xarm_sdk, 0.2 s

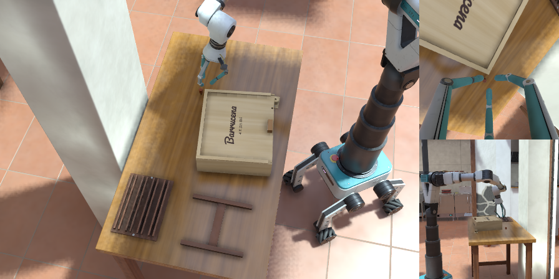R 633 -324 144, 23 -5 -97, 84 -50 22, 32, tips 0 -22 200, 19 11 199, -19 11 200. Base. Camera 1033 776 1611, -18 -49 -85, -92 38 -3
arm.set_servo_cartesian([632.6, -324.0, 143.5, 167.0, -3.9, 60.2])
arm.set_gripper_position(154)
arm.move_thumb(0.0, -22.1, 199.6)
arm.move_index(19.2, 10.8, 199.3)
arm.move_middle(-19.4, 11.2, 199.7)
base.move(0.0, 0.0, 0.0)

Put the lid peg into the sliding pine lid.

arm.set_servo_cartesian([641.7, -359.1, 92.1, 175.3, -0.9, 58.3])
arm.set_gripper_position(156)
arm.move_thumb(0.0, -22.9, 200.2)
arm.move_index(19.9, 11.0, 199.7)
arm.move_middle(-19.6, 10.9, 199.8)
base.move(0.1, 0.0, 0.0)
